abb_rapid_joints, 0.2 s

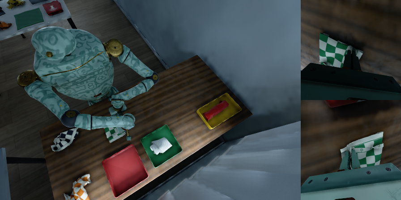R joints 97 -16 -116 55 -111 101 39, 485 53 32, -9 -27 -96, 0 -96 27, 7. L joints 59 35 -76 127 83 -100 116, 366 58 32, 9 -28 -96, -1 96 -28, 2. Torso joints 256. Base. Camera 763 118 1005, -37 21 -91, 50 87 0
T_ROB_R: MoveAbsJ [96.5,-15.7,-115.7,54.6,-111.2,101.2,38.9], vmax, fine, tool0;
T_ROB_R: g_MoveTo 7.3;
T_ROB_L: MoveAbsJ [59.4,35.3,-76.2,127.0,83.2,-100.0,116.3], vmax, fine, tool0;
T_ROB_L: g_MoveTo 2.4;
Set_torso [255.8];
Set_base [0.0,0.0,0.0];

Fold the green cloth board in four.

T_ROB_R: MoveAbsJ [96.0,-15.9,-115.8,54.2,-111.4,100.9,39.0], vmax, fine, tool0;
T_ROB_R: g_MoveTo 4.1;
T_ROB_L: MoveAbsJ [58.8,35.6,-76.2,126.8,82.5,-99.4,115.6], vmax, fine, tool0;
T_ROB_L: g_MoveTo 0.0;
Set_base [0.1,-0.1,0.0];
